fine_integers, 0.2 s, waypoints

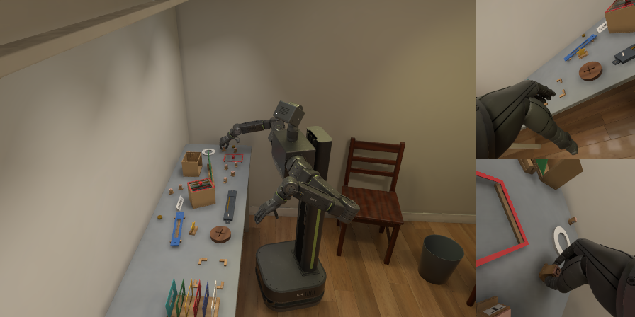R 356 -641 886, 2 -34 -94, 100 5 0, 8, tips 13 25 104, 13 54 105, 5 37 62, -8 34 55, -18 33 50. L 301 421 1074, 0 0 -100, -100 0 0, 81, tips 13 10 103, 18 -89 104, 3 -90 105, -11 -90 102, -24 -88 86. Base. Camera 626 1552 2079, -15 -85 -50, -98 18 -2
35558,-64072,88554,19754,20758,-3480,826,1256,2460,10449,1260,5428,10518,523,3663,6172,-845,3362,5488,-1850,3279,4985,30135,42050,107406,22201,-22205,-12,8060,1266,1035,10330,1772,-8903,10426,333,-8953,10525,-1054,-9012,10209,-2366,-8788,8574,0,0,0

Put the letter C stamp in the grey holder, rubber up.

35540,-64023,89051,19815,20815,-3425,0,1358,3347,10251,1371,4611,10322,522,3669,5931,-844,3362,5296,-1794,3282,4759,30200,42127,107359,22198,-22198,-5,8060,1266,1035,10330,1772,-8903,10426,333,-8953,10525,-1054,-9012,10209,-2366,-8788,8574,-2,25,4
